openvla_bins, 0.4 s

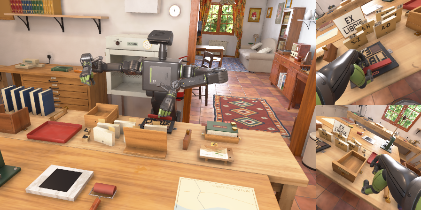R -435 -124 1542, 25 96 17, -6 18 -98, 30, tips 16 16 107, 16 78 108, 6 43 75, -10 40 66, -21 39 59. L 12 77 1470, -31 85 42, 23 -36 90, 5, tips 17 -32 107, 19 -59 109, 6 -45 63, -10 -43 56, -22 -42 51. Base. Camera 643, 3 -93 -36

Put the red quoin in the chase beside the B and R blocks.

128 128 128 128 128 128 79 128 128 128 128 128 128 128 128 128 128 128 128 128 128 128 129 129 127 128 128 128 0 128 128 128 128 128 128 128 128 128 128 128 128 128 128 128 128 128 128
